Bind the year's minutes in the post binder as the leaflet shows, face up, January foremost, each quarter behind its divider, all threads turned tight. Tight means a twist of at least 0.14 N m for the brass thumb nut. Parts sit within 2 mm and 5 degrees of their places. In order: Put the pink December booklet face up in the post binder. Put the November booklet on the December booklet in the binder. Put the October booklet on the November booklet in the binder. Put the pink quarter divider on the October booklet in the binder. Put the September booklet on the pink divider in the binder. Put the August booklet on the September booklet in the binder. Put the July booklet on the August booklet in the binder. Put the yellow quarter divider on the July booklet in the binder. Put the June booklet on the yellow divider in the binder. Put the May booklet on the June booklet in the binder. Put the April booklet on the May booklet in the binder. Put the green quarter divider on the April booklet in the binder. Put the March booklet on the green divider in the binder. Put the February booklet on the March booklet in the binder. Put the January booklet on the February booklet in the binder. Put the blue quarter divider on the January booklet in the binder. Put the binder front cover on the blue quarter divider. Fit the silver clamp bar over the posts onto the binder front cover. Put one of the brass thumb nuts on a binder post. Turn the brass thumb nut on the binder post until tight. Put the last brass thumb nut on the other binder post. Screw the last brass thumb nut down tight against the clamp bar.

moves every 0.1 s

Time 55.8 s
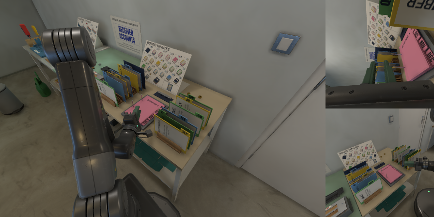C546 R468631377512505599516599493018e439541342 E456545

R517441513501489487500
R524445512502486484500
R530454509502484481500
R534471504502483480500
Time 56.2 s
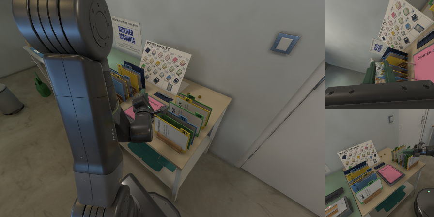C546 R479607383491501600542591503018e463518311 E456545

R535486501502484480500
R538496498502484481500
R540499493502484481500
R542501486502482479500
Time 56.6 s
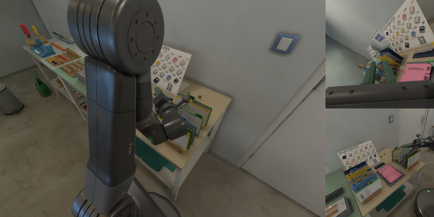C546 R496605381469505595564575517018e483519304 E456545

R543502479502480476500
R544502470502478474500
R542503463502477473500
R540504458502476473500
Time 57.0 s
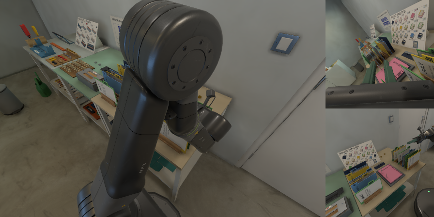C546 R514606368445519581578546542018e500521294 E456545

R538505455502476472500
R535505452502477473500
R530505450502479475500
R523513452502482479500
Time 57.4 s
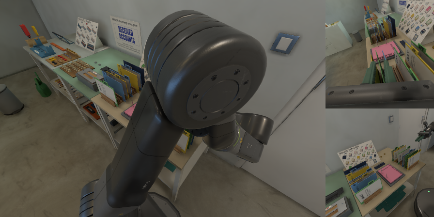C546 R529608347433540563572515567018e507523284 E456545

R516525457502485483500
R509536465501489488500
R501542474500493493500
R496544484500496496500
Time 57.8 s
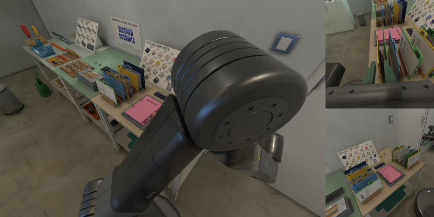C546 R533624334432549554564504577018e515526280 E456545

R495543492
R496534496
R497522499
R498510500
